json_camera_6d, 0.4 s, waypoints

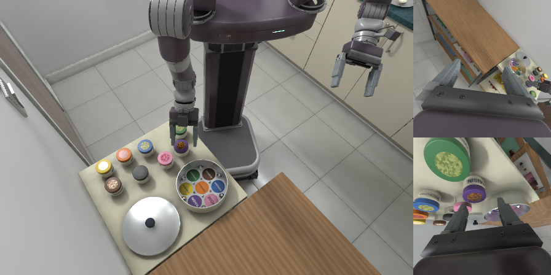R -80 15 941, -4 89 44, 100 6 -2, 67. L 418 -143 761, -25 97 3, -97 -24 -8, 94. Base. Camera 889, 1 -52 -86
{"right": {"position": [-0.080, 0.015, 0.941], "rotation": [0.045, -0.443, 0.896, 0.998, 0.058, -0.022], "gripper": 0.067}, "left": {"position": [0.418, -0.143, 0.761], "rotation": [0.073, 0.049, -0.996, -0.967, -0.242, -0.083], "gripper": 0.094}, "base": [0.000, 0.000, 0.000]}

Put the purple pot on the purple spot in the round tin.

{"right": {"position": [-0.096, 0.027, 0.957], "rotation": [0.046, -0.443, 0.895, 0.998, 0.059, -0.022], "gripper": 0.067}, "left": {"position": [0.416, -0.143, 0.761], "rotation": [0.073, 0.048, -0.996, -0.967, -0.242, -0.082], "gripper": 0.094}, "base": [0.000, 0.000, 0.001]}
